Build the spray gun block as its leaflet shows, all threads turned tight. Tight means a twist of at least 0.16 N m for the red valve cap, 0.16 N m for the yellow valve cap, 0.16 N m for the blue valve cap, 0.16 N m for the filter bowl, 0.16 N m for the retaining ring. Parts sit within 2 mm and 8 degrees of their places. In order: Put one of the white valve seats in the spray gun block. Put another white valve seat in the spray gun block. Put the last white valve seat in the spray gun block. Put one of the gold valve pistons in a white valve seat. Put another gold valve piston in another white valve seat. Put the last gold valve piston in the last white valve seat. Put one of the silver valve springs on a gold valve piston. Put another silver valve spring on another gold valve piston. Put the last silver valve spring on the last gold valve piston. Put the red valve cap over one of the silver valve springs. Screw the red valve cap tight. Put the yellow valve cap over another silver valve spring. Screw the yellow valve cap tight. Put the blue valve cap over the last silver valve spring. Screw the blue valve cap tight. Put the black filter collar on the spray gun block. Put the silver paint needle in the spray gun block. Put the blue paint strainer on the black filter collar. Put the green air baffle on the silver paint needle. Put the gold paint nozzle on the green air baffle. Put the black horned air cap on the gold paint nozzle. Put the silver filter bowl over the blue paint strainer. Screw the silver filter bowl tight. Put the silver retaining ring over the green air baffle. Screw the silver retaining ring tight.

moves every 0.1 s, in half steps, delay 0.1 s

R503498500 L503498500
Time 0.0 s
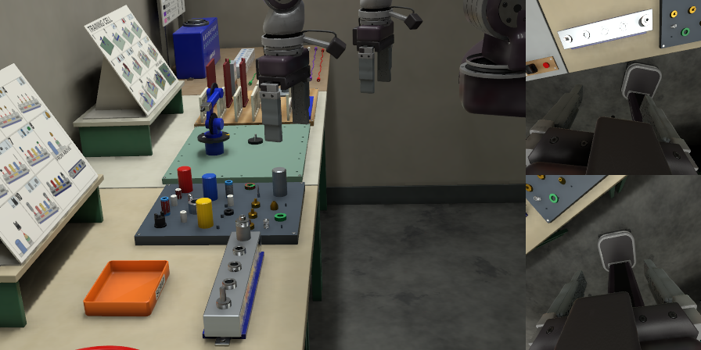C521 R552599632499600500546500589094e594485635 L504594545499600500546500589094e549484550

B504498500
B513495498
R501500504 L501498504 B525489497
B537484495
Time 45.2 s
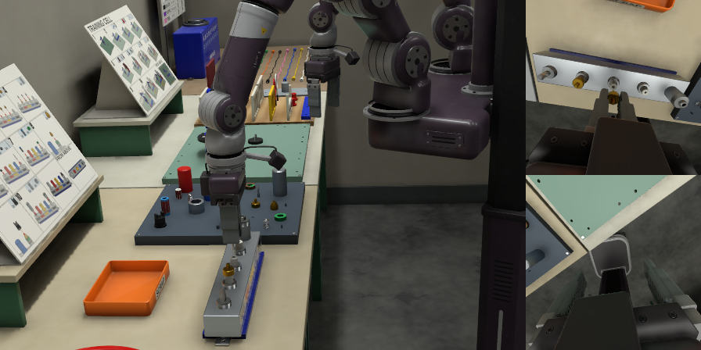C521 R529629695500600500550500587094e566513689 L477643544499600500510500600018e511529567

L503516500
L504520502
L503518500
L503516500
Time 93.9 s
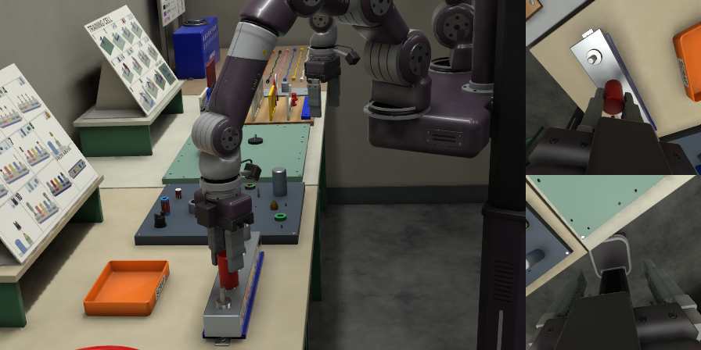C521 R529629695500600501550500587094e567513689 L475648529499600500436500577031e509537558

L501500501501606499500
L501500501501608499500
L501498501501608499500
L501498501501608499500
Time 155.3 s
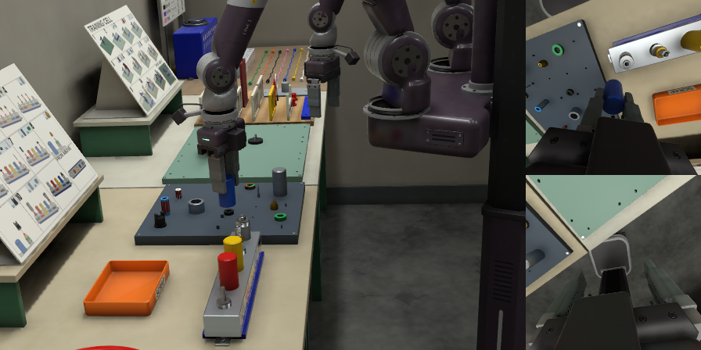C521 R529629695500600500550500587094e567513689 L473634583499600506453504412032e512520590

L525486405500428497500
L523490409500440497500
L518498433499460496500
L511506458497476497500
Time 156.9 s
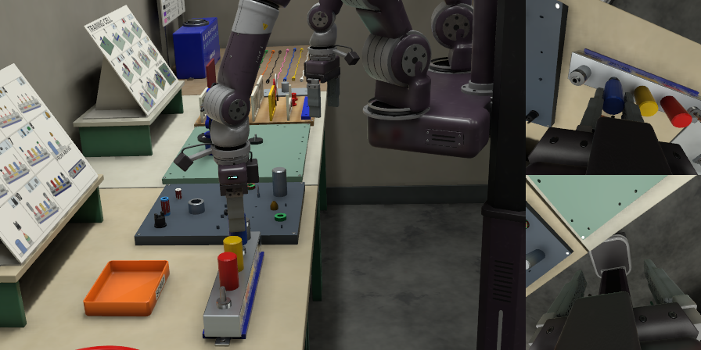C521 R529629695500600501550500587094e567513689 L478644560499600506507506400032e511527574

hold
hold
L501506499
L501514499
L501514499
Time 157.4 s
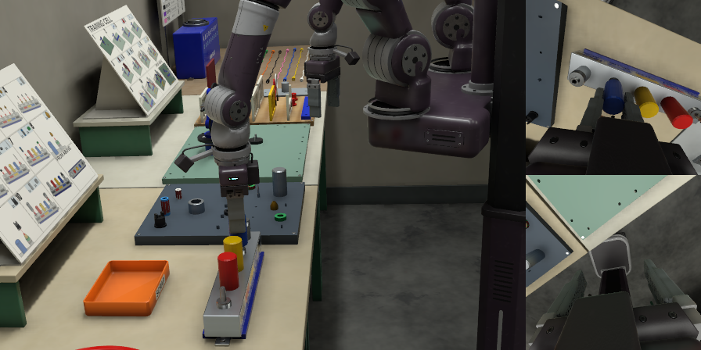C521 R529629695500600501550500587094e567513689 L478644560499600506507506400032e511528574

L503508500
L504502504
L504500507
hold
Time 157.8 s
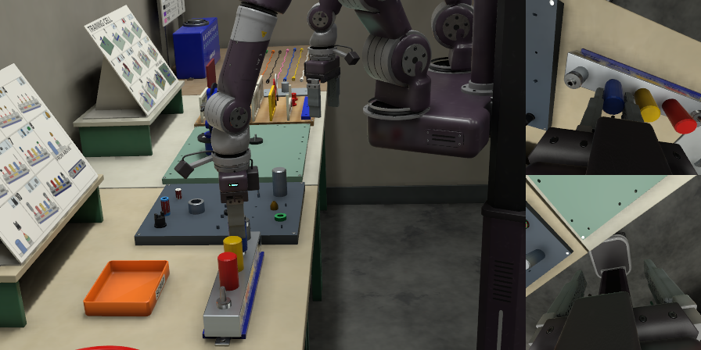C521 R529629695500600501550500587094e567513689 L478646560499600506507506400032e510529573

L501500504497500500500
L501500504494500500500
L501500504494500500500
L503502503494500500500
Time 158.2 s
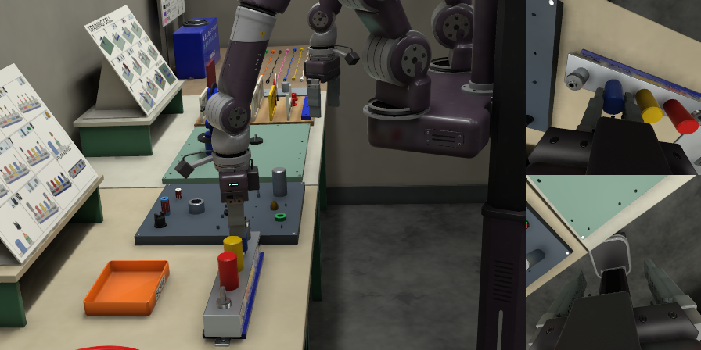C521 R529629695500600501550500587094e567513689 L478647560499600503507503400032e509529574

L501504501496500501500
hold
hold
hold
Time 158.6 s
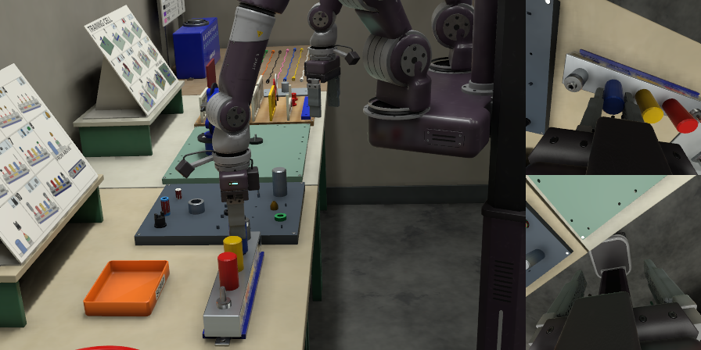C521 R529629695500600501550500587094e567513689 L478648561499600500507500400032e509530575

L503502500500530500500
L503502500500564500500
L503502500499586501500
L501502501500600500500
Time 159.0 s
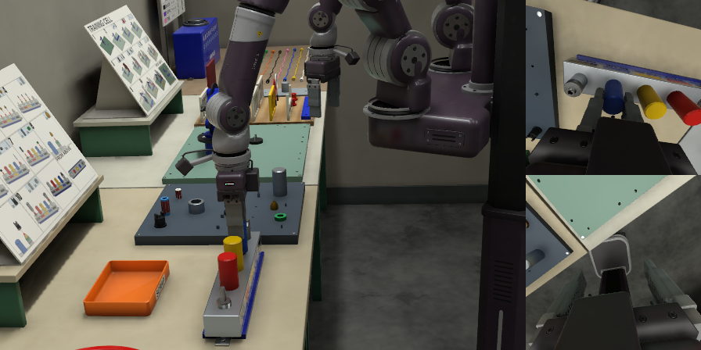C521 R529629695500600500550500587094e567513689 L478648561500600500485500401032e509530575

L501502501500606500500
L503502500501608501500
L503502500500608500500
L501502501500608500500
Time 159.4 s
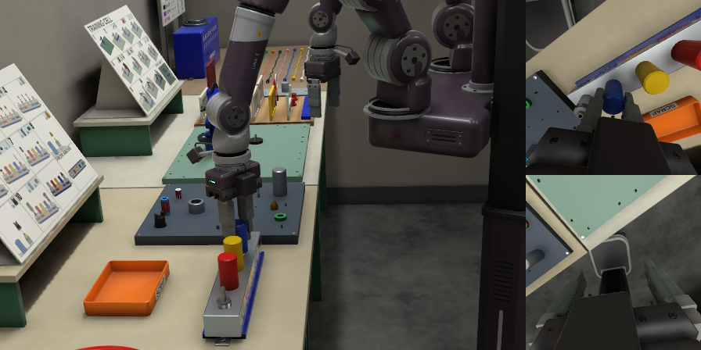C521 R529629695500600501550500587094e567513689 L478648561500600500421500438032e508530575

L500502500501608501500
L500502500501608501500
L500500500500608500500
L500500500500608500500
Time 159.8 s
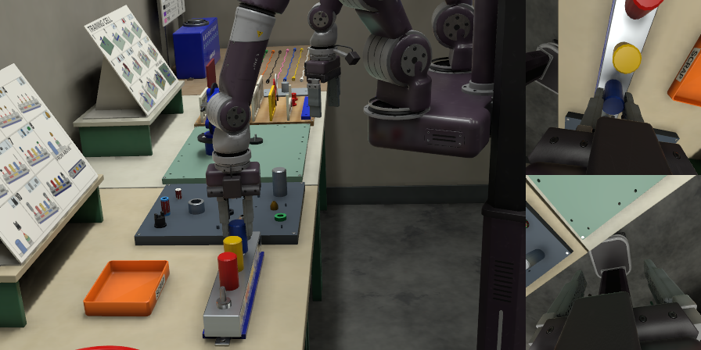C521 R529629695500600501550500587094e567513689 L478648561500600500401500513032e508530575

L500500500501608501500
L500500500501608501500
L500500500500608500500
L500500500501610499500
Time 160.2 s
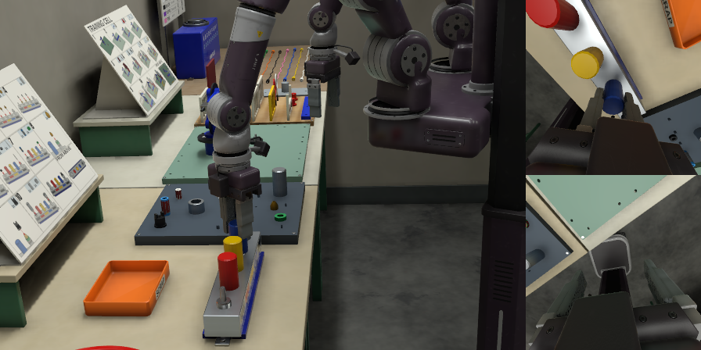C521 R529629695500600501550500587094e567513689 L478648561499600500439500579032e509530575

L500500500501610499500
L500500500500608500500
L500500500500608500500
L500500500501608499500
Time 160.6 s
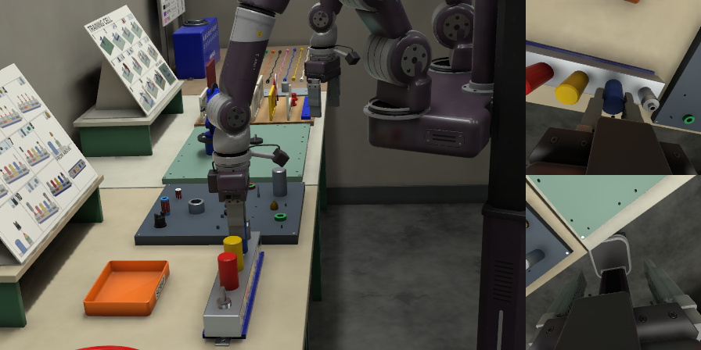C521 R529629695500600501550500587094e567513689 L478648560499600500514500599032e508530575

L501500501501608499500
L501500501500608500500
L501500501501608499500
L501500501501608499500
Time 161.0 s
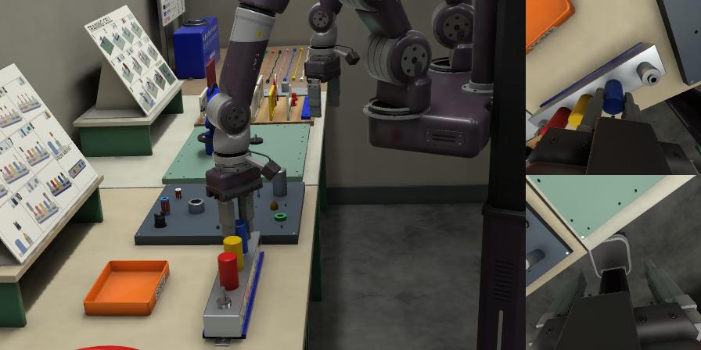C521 R529629695500600501550500587094e567513689 L478648560499600500580501560032e508530575

L501500501500608500500
L501500501500608500500
L501500501501608499500
L501500501501604499500
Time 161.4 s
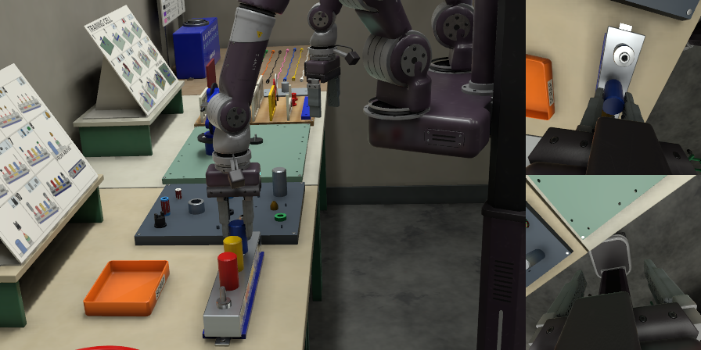C521 R529629695500600501550500587094e567513689 L478648560499600500599501484032e508530575

L501500501500586500500
L501500501500562500500
L501500501500534500500
hold
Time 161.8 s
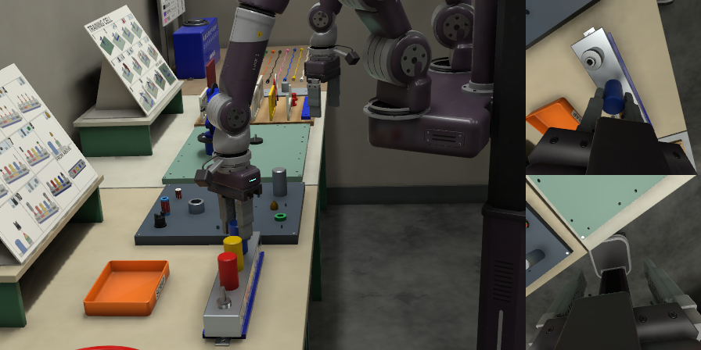C521 R529629695500600501550500587094e567513689 L478648560499600500571500429032e508530575

hold
hold
L501500501500500500510
L501500501500500500508
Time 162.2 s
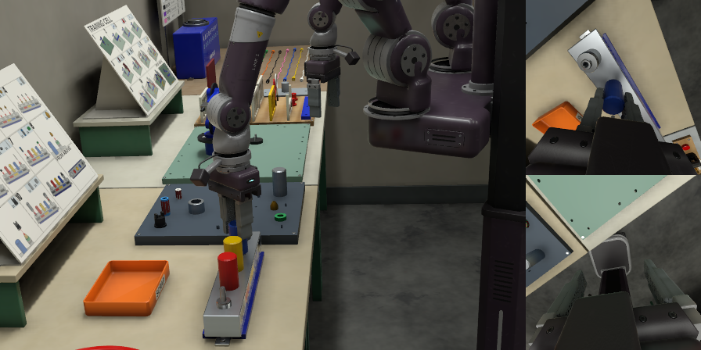C521 R529629695500600501550500587094e567513689 L478648560499600500567500426034e508530575

hold
L503496500
L503496500500482500500
L503498500500454500500
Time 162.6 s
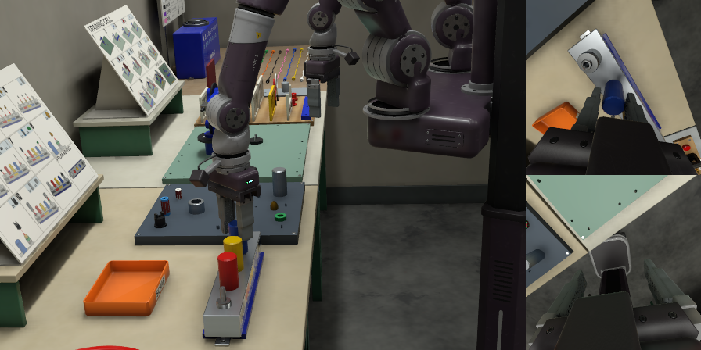C521 R528629695500600501550500587094e567513689 L478648561499600500567500426040e508530575

L503498500500428500500
L503498500500408500500
L503498500500398500500
L501498501500396500500
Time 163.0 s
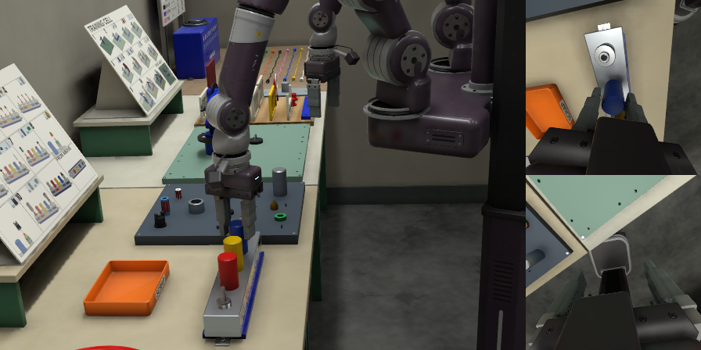C521 R529629695500600501550500587094e567513689 L478648560500600500594500465040e508530575

L501498501500396500500
L503498500500396500500
L504498502500396500500
L504498502500394500500
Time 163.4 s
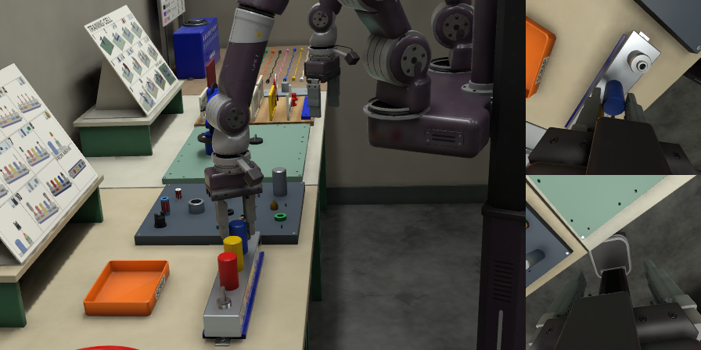C521 R529629695500600501550500587094e567513689 L478648560499600500592500540040e508530575

L501496501499396499500
L501496501500396500500
L503498500500396500500
L503498500500396500500
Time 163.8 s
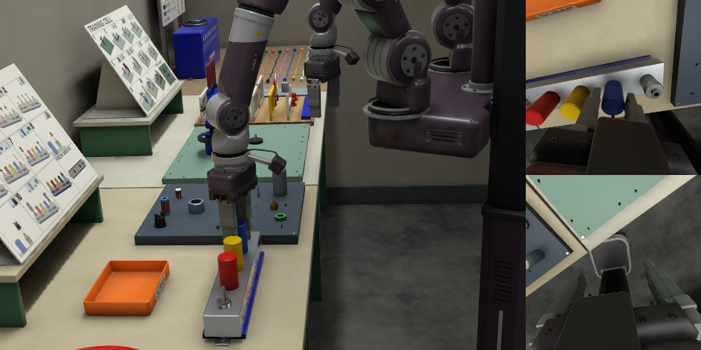C521 R529629695500600501550500587094e567513689 L478648561500600500537500593040e508530575

L503498500500396500500
L503498500500396500500
L503498500500396500500
L501498501500396500500
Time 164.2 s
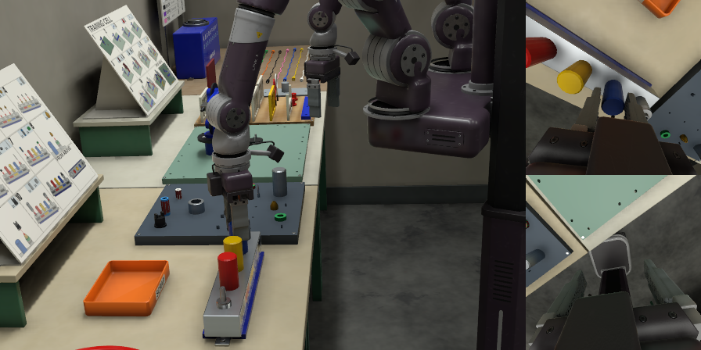C521 R529629695500600501550500587094e567513689 L478648560500600500462500593040e508530575

L501498501500398500500
L503498500500396500500
L503498500500396500500
L503498500500396500500
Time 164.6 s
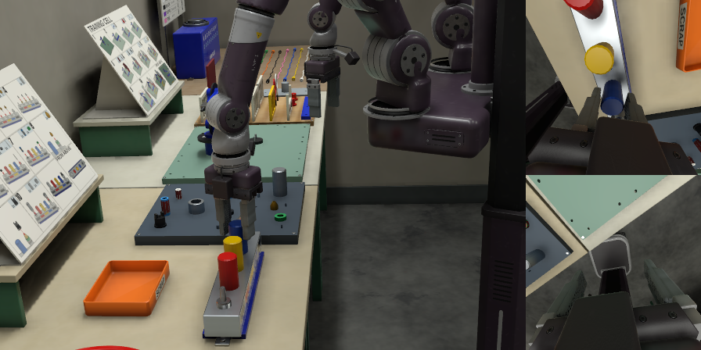C521 R529629695500600501550500587094e567513689 L478648560500600500408500540040e508530575

L501498501499396501500
L503498503499394501500
L504498502500408500500
L503498500500428500500
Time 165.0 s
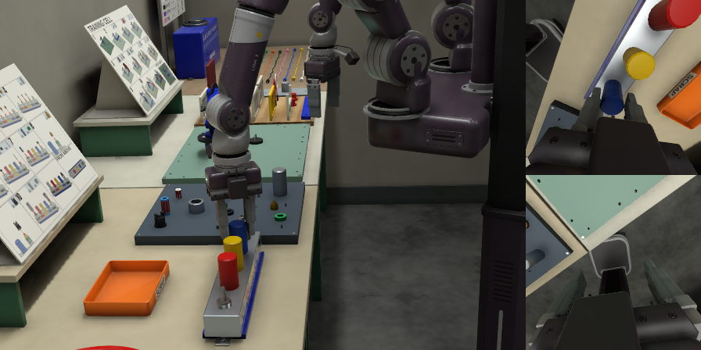C521 R529629695500600501550500587094e567513689 L478648561499600500410499456040e508530575

L503498500500454500500
L501496501500480500500
hold
L503498500
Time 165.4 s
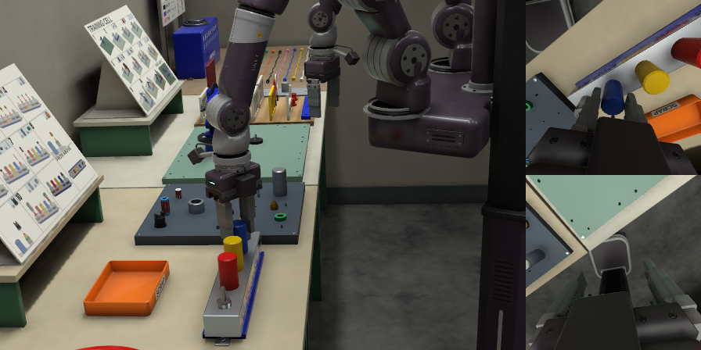C521 R529629695500600501550500587094e567513689 L478648561500600500426500433040e508530575

L503498500500502500460
L503498500
hold
hold
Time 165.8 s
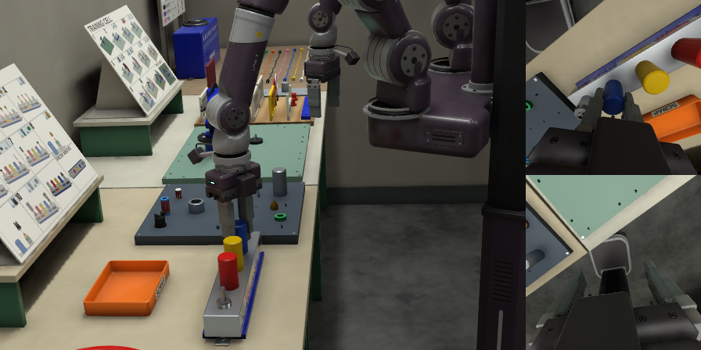C521 R529629695500600501550500587094e567513689 L478648561500600500426500433032e508530575

L501498501499516501500
L501498501500544500500
L501498501500572500500
L501498501500592500500
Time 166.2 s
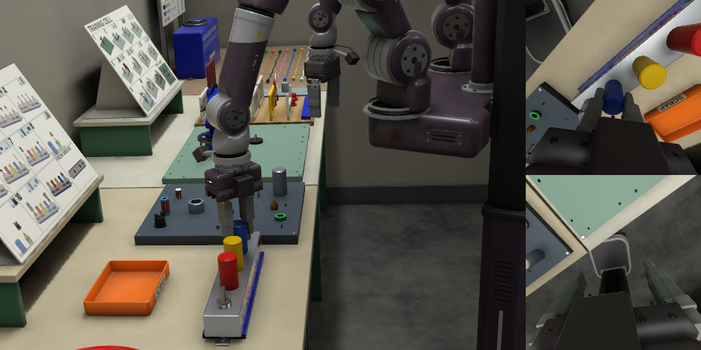C521 R529629695500600501550500587094e567513689 L478648561500600500413500450032e508530575

L500498500501602501500
L500498500501604501500
L500498500501606501500
L500498500501606501500
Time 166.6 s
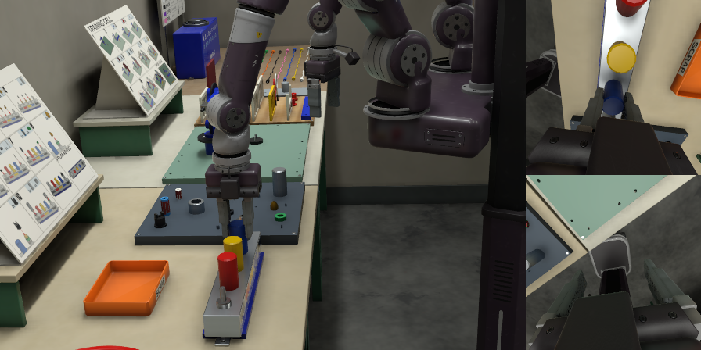C521 R529629695500600501550500587094e567513689 L478648561500600500405500532032e508530575

L500498500501604501500
L500498500501604501500
L500498500501604501500
L500498500500604500500
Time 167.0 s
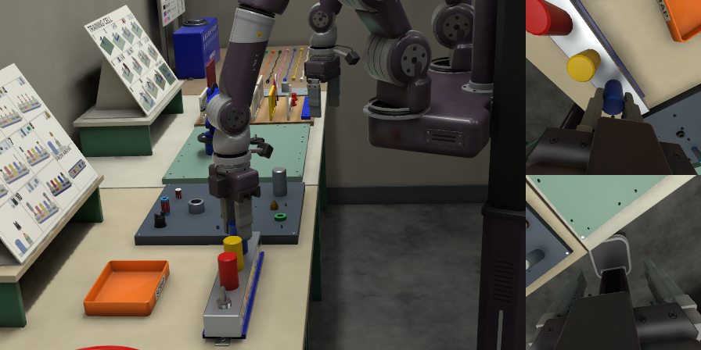C521 R529629695500600501550500587094e567513689 L478648561500600500446500584032e508530575

L501496501500606500500
L501496501503606500500
L501496501501606499500
L501496501500606500500
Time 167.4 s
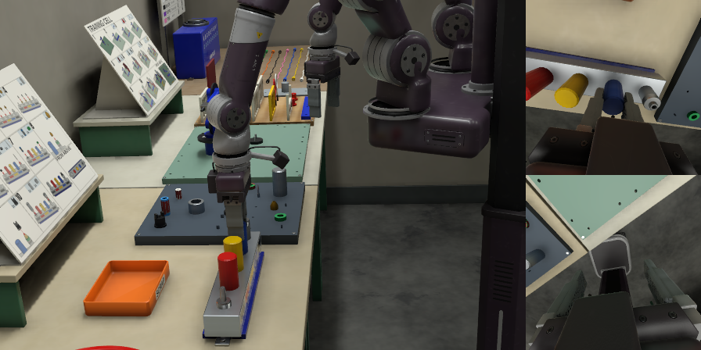C521 R529629695500600501550500587094e567513689 L478648560500600500521500598032e508530575

L501496501500604500500
L501496501501606499500
L501496501501606499500
L501496501501604499500
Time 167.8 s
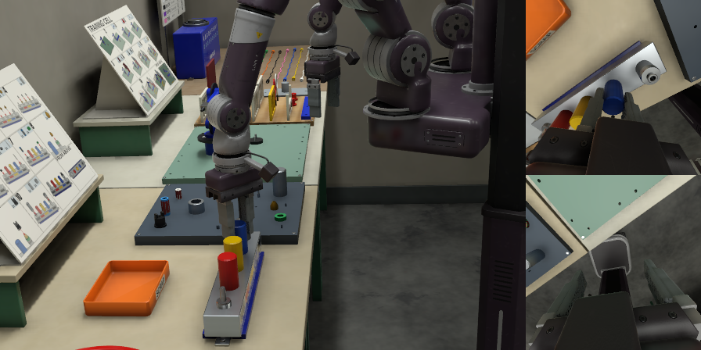C521 R529629695500600501550500587094e567513689 L478648560500600500588501547032e508530575

L501496501501604499500
L501496501501604499500
L501496501501604499500
L501496501501604499500
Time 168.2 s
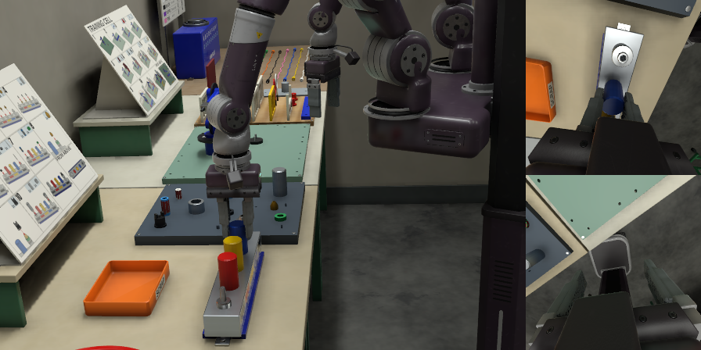C521 R529629695500600501550500587094e567513689 L478648560499600500598501481032e508530575

L501496501500592500500
L501496501500574500500
L501496501500546500500
L501496501500520500500
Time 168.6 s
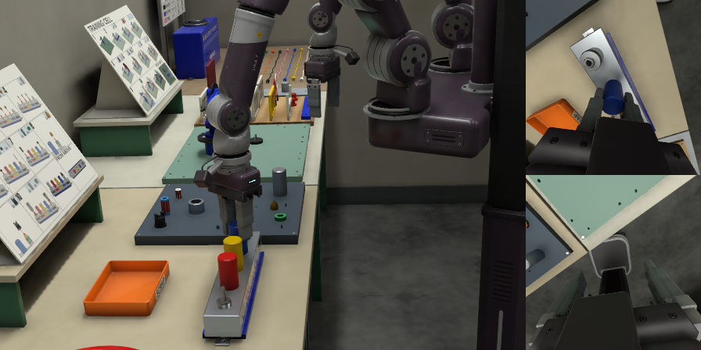C521 R529629695500600501550500587094e567513689 L478648560499600500570500428032e508530575

hold
hold
L501496501500500500510
L501496501500500500508
